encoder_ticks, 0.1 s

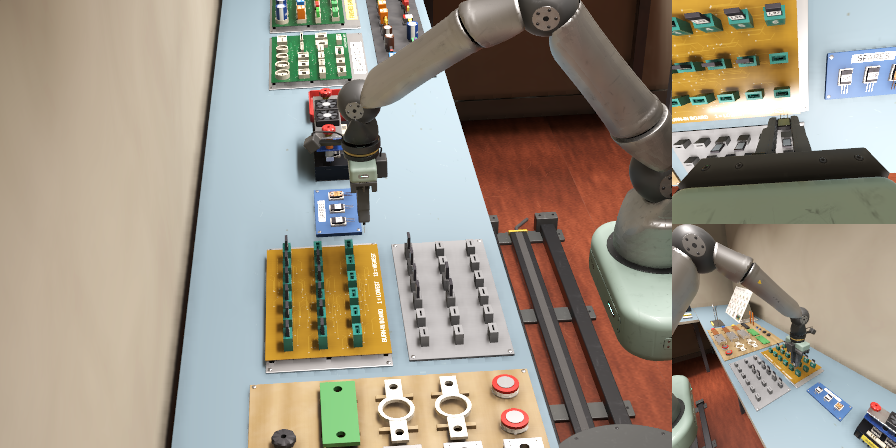R joints -1 30 -14 99 9 52 -17, 556 -87 908, -1 0 -100, 1 -100 0, 19. Torso joints 463. Base. Camera 632 1659 1984, -1 -85 -53, -100 4 -4
2035,2389,1888,3176,2147,2643,1856,19,463,0,0,2048

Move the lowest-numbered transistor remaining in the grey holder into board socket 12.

2041,2456,1896,3061,2154,2688,1868,0,463,0,0,2048
